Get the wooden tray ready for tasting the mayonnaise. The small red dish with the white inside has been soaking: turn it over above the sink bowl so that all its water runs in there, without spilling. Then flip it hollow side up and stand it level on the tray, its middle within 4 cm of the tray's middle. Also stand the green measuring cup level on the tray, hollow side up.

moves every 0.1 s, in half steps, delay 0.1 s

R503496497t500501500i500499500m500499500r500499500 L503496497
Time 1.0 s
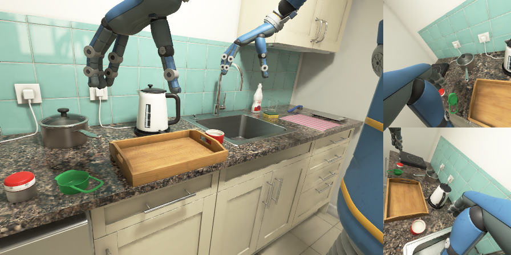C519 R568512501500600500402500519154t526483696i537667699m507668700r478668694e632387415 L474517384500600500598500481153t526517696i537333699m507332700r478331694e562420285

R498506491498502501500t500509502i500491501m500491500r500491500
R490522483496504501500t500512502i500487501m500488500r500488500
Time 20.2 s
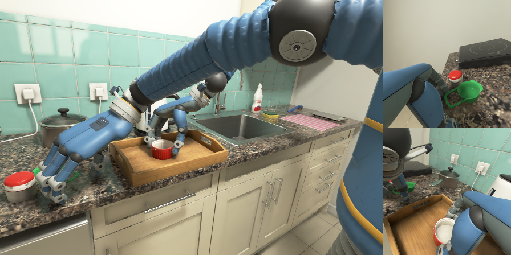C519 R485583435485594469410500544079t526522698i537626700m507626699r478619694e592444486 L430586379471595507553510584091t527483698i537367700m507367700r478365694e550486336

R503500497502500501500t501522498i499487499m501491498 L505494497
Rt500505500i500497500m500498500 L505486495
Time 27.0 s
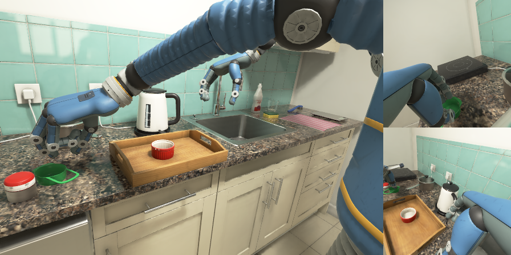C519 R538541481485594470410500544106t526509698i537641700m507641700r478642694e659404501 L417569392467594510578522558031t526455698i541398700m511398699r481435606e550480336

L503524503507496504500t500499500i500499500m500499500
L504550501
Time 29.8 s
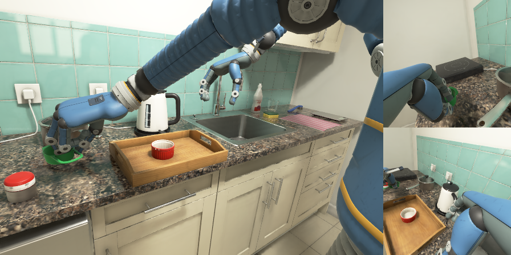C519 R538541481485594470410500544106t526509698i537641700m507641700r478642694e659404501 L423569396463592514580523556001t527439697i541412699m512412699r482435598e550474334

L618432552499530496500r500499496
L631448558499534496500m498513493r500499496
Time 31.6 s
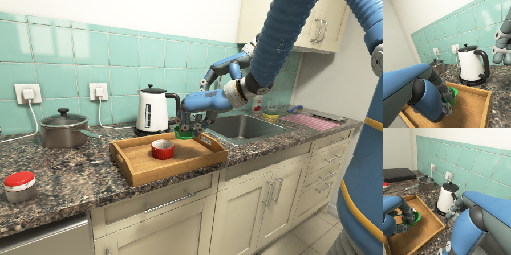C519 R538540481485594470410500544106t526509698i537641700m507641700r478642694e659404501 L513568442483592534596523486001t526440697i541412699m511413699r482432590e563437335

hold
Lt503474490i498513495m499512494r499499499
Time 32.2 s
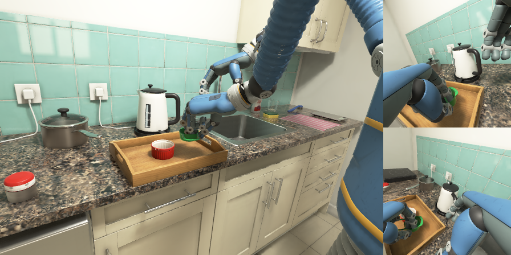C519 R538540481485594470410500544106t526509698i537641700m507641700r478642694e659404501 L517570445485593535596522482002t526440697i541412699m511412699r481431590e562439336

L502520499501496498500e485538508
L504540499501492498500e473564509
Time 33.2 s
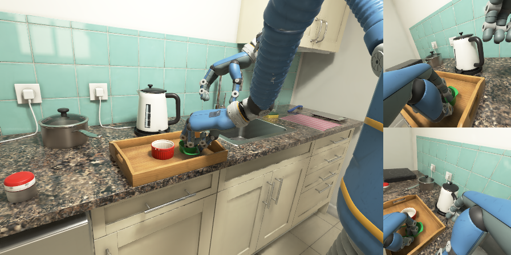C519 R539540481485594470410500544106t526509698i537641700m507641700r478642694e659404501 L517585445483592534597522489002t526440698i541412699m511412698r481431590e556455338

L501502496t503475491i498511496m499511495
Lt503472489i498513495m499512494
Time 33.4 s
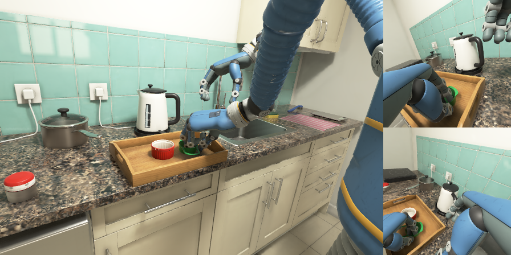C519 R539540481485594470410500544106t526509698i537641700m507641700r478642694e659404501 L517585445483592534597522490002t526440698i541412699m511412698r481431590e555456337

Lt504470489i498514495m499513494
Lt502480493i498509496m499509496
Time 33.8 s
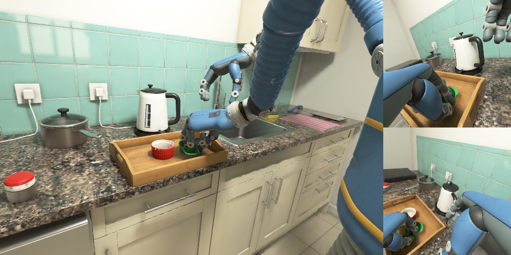C519 R538540481485594470410500544106t526509698i537641700m507641700r478642694e659404501 L517585445483592535597522489002t526440697i541412699m511412698r481431590e555456337

L501498496t500502500i500498500m500497500
L503492497t500503500i500496500m500496500
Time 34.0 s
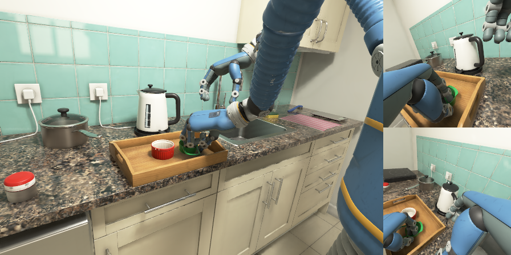C519 R538541481485594470410500544106t526509698i537641700m507641700r478642694e659404501 L517585445483592534597522489005t526443698i541412699m511411698r481431590e555457337

L501478496t500504499i500493500m500494500r500501502
L502458499t500513500i500485501m500486501r500502508
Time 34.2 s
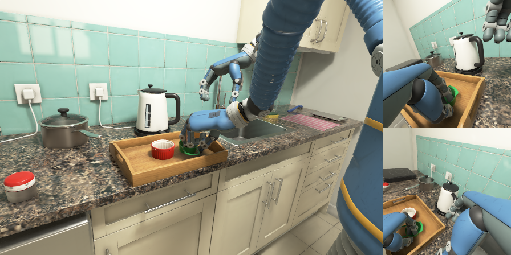C519 R538541481485594470410500544106t526509698i537641700m507641700r478642694e659404501 L517585445483592534597521490009t526444698i541409699m511408698r481431590e555456337

L502430499498500499500t500511500r501504510
L501408496r501503511
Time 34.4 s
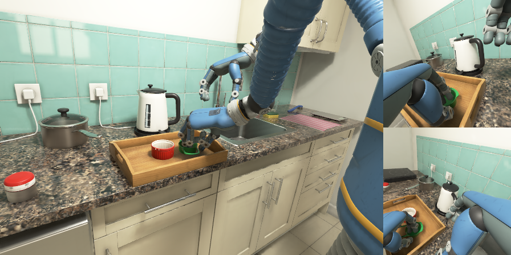C519 R538541481485594470410500544106t526509698i537641700m507641700r478642694e659404501 L517582445483592535597521490026t526451698i541399700m511400699r481433595e556455337

L496388484i501498500r501501508
L488382468r500500505
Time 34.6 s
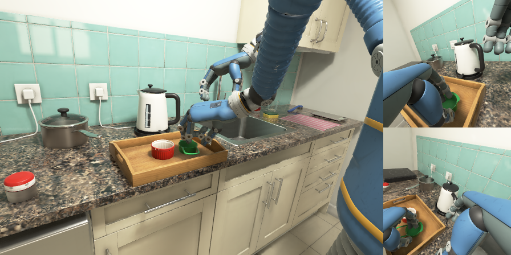C519 R538540481485594470410500544106t526509698i537641700m507641700r478642694e659404501 L517574445483593534597521490034t526455698i541395700m511396699r482435602e557450335

L480386445r500500503e507422429
L474396424e503428416
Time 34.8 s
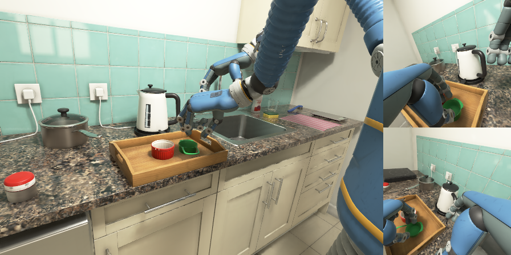C519 R539541481485594470410500544106t526509698i537641700m507641700r478642694e659404501 L516565443483593534597522490034t526456698i542395700m511395699r482435605e559442332

L469412410e499438406
L467424410e500448411
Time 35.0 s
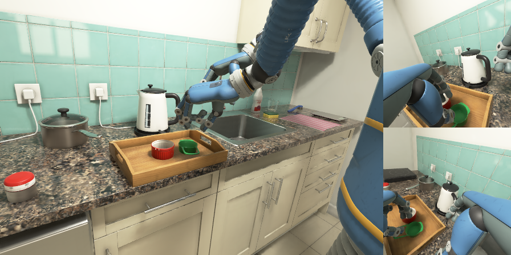C519 R538540481485594470410500544106t526509698i537641700m507641700r478642694e659404501 L514557437483593534597522489034t526456698i542395700m511395699r482435606e559436325

L474442424e500462425
L479458442
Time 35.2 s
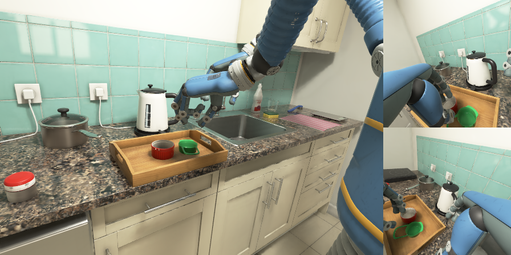C519 R538540481485594470410500544106t526509698i537641700m507641700r478642694e659404501 L511551430483592534597522489034t526456698i542395700m511395699r482435606e559430317

L489474466
hold
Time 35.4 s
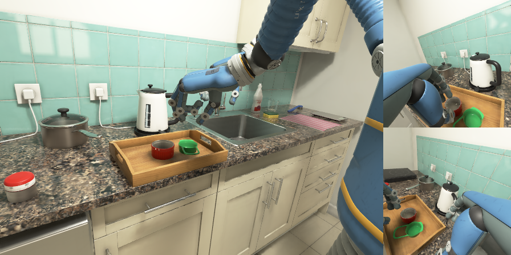C519 R538540481485594470410500544106t526509698i537641700m507641700r478642694e659404501 L510548425484593534597521489034t526456698i542395700m511395699r482435606e560427311

L500494492
hold
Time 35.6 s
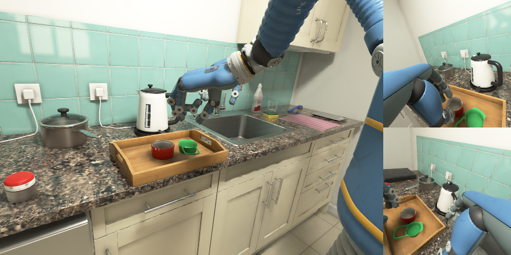C519 R538541481485594470410500544106t526509698i537641700m507641700r478642694e659404501 L509547424484593534597521489034t526456698i542395700m511395699r482435606e560426309

hold
hold
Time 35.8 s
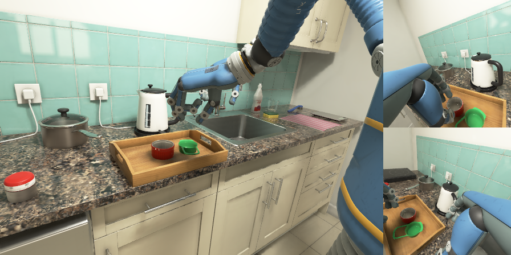C519 R538541481485594470410500544106t526509698i537641700m507641700r478642694e659404501 L509547424484593534597521489034t526456698i542395700m511395699r482435606e560426309

hold
hold
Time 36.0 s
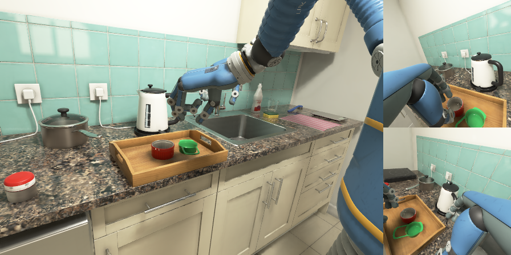C519 R538540481485594470410500544106t526509698i537641700m507641700r478642694e659404501 L509547424484593534597521489034t526456698i542395700m511395699r482435606e560426309

L501498496
hold
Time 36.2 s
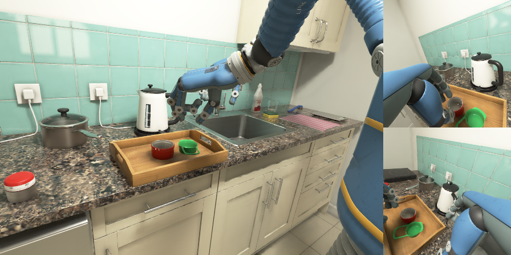C519 R538540481485594470410500544106t526509698i537641700m507641700r478642694e659404501 L509547424484593534597521489034t526456698i542395700m511395699r482435606e560426309

hold
hold
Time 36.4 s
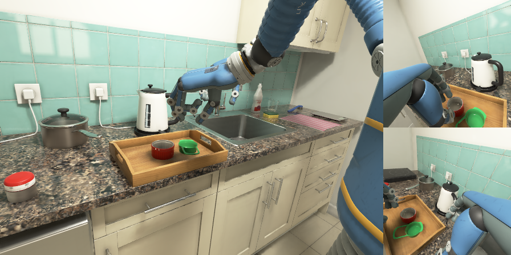C519 R538540481485594470410500544106t526509698i537641700m507641700r478642694e659404501 L509547424484593534597521489034t526456698i542395700m511395699r482435606e560426309

done
